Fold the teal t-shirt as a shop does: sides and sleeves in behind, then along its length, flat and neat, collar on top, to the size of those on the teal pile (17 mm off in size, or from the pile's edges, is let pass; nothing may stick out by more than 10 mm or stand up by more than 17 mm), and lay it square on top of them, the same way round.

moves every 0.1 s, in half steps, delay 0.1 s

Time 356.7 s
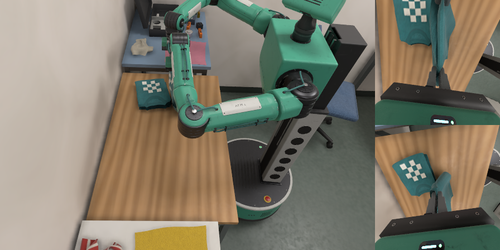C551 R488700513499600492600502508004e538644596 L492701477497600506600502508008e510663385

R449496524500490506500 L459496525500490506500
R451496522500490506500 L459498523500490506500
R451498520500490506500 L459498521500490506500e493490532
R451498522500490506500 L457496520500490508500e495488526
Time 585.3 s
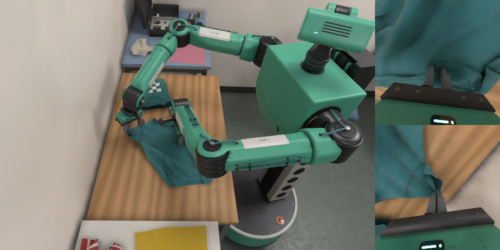C551 R436740431475597494434478428003e496656510 L499754427502599486485514598017e525669352

L502500506
L500500506500500502497
L500498506
L502498506500500500495
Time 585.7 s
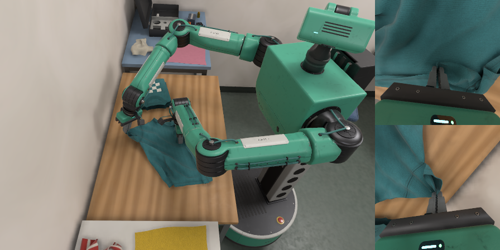C551 R436740431475597494434478428003e496655510 L499754428502599486485514598006e525669353

L502498506
hold
hold
L502498498
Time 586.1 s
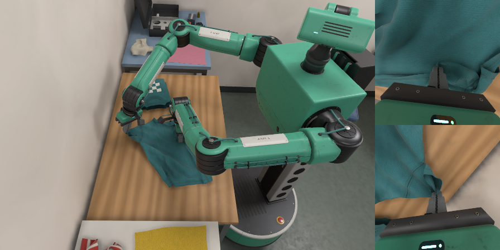C551 R436740431475597494434478428003e496655510 L498754430502599486485514598002e525669355

L502494500502502500500
L500486500504506500500e500488494
L500478502504508500500
L500474504506510500500
L500470506506516500500
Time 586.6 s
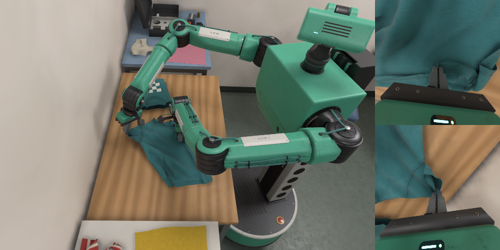C551 R436740431475597494434478428003e496656510 L498752430502599488488512599002e525667354

L498470506506520500500
L496470510506520500500
L496472510506518500500
L496478508506516500500
